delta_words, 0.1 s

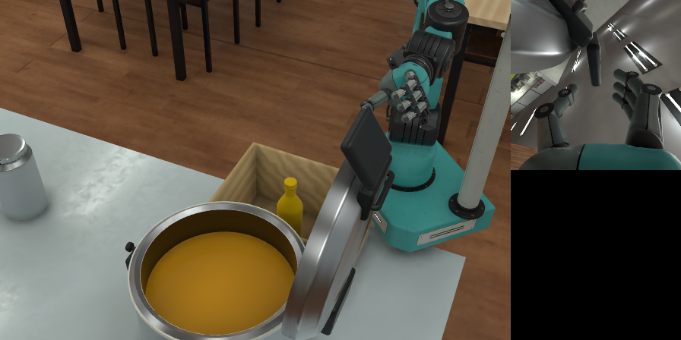R 189 615 784, -49 -12 -86, 75 -56 -34, 48, tips 0 -32 122, 19 30 123, 0 31 123, -19 30 123. Camera 1302, -1 69 73, 100 1 0

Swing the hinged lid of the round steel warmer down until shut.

R left 14 up 3 near 27 close 9t500505500i500495500m500495500r500495500
